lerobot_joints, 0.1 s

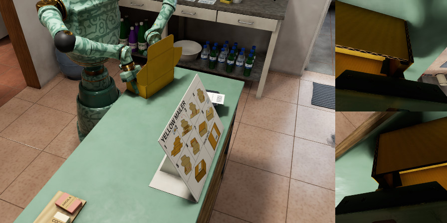R joints 95 26 -116 102 74 -72 110, 521 -103 28, 43 1 -90, -4 100 0, 9. L joints 102 24 -125 104 73 -67 117, 519 117 29, 44 1 -90, -3 100 0, 9. Torso joints 344. Base. Camera 1444 -955 950, -49 58 -65, 76 65 1
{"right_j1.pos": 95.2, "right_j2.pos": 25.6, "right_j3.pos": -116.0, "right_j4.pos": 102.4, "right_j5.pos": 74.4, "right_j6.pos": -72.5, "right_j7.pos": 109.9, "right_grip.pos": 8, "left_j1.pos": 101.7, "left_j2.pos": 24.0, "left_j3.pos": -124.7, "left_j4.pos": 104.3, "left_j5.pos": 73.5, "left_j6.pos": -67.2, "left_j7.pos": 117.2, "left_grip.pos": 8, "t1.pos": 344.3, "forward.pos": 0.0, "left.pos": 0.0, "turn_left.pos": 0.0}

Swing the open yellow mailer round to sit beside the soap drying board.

{"right_j1.pos": 95.0, "right_j2.pos": 25.7, "right_j3.pos": -116.0, "right_j4.pos": 102.5, "right_j5.pos": 73.6, "right_j6.pos": -72.0, "right_j7.pos": 109.8, "right_grip.pos": 0, "left_j1.pos": 101.4, "left_j2.pos": 23.9, "left_j3.pos": -124.6, "left_j4.pos": 104.1, "left_j5.pos": 72.9, "left_j6.pos": -66.9, "left_j7.pos": 117.5, "left_grip.pos": 0, "t1.pos": 344.2, "forward.pos": 5.7, "left.pos": -54.8, "turn_left.pos": 4.1}
